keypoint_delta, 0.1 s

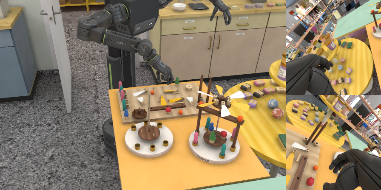R 102 702 1170, 0 100 -1, 96 0 -28, 29, tips 13 18 104, 20 60 105, 5 60 105, -8 34 55, -18 33 50. L 422 509 1499, 0 100 0, -74 0 67, 81, tips 13 10 103, 18 -89 104, 3 -90 105, -11 -90 102, -24 -88 86. Base. Camera 909, 0 56 83, 100 1 0

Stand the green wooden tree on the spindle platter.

R524521564508501499495501503t500503500i500498500m500498500r500500500l500500500 L500500500500500499500500500 B500500500
